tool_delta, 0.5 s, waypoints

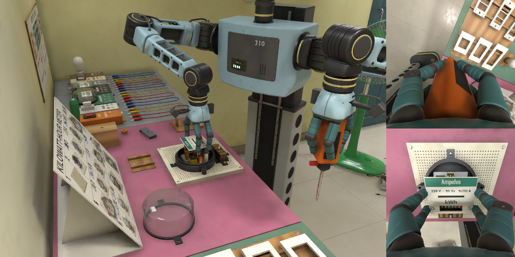R 9 518 946, -1 100 1, -36 -1 93, 82, tips 19 -48 131, 19 50 131, -19 50 131, -19 -49 132. L 280 354 604, 0 100 0, -72 0 -69, 19, tips 19 17 130, 19 -18 130, -19 -17 130, -19 17 130. Base. Camera 612, -1 45 89, 100 1 0

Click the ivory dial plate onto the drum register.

R500500509500500500484t500539493i500442484m500443486r500554486 L500500499500500500485t499473486i502543468m503542468r502457468 B500500500
